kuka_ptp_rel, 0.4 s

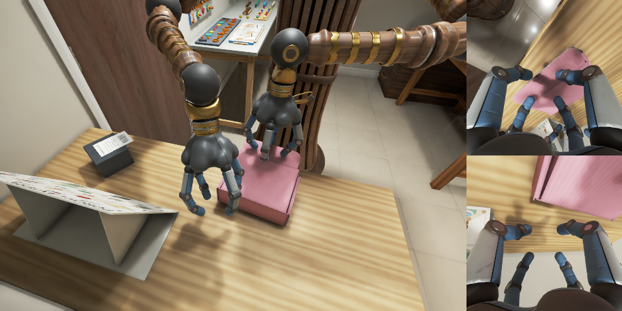R joints 40 73 -92 81 67 -60 -11, 882 -181 920, 39 21 -90, 49 78 39, 76, tips 0 -48 179, 48 0 179, 0 48 179, -47 0 179. L joints 16 76 -94 94 69 -85 -17, 665 -82 929, 12 -1 -99, 11 99 0, 70, tips 0 45 179, 45 0 179, 0 -44 179, -44 0 179. Torso joints 376. Base. Camera 1153 -66 1396, -66 -18 -73, -26 96 0

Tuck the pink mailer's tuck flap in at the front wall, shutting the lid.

R: PTP_REL {A1 -14.86, A2 1.26, A3 1.58, A4 -17.89, A5 4.90, A6 -10.29, A7 5.87}
R: GRIP(76.1)
L: PTP_REL {A1 0.41, A2 -1.02, A3 -1.35, A4 1.06, A5 -2.49, A6 1.16, A7 1.22}
L: GRIP(69.8)
